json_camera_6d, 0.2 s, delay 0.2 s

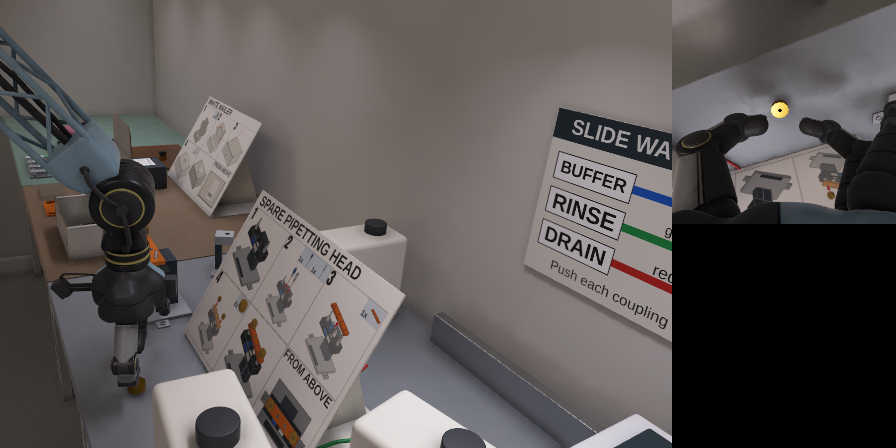R -310 212 861, -10 90 42, -16 -43 89, 38, tips 0 -32 158, 30 125 156, 0 29 160, -30 124 157. Camera 592, 8 -93 -37
{"arm": {"position": [-0.310, 0.212, 0.861], "rotation": [-0.982, -0.017, -0.186, -0.161, -0.433, 0.887], "gripper": 0.038, "thumb": [0.000, -0.032, 0.158], "index": [0.030, 0.125, 0.156], "middle": [0.000, 0.029, 0.160], "ring": [-0.030, 0.124, 0.157]}}

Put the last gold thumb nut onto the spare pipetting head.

{"arm": {"position": [-0.313, 0.244, 0.872], "rotation": [-0.983, -0.018, -0.184, -0.158, -0.433, 0.888], "gripper": 0.038, "thumb": [0.000, -0.031, 0.158], "index": [0.030, 0.125, 0.156], "middle": [0.000, 0.030, 0.160], "ring": [-0.030, 0.124, 0.157]}}
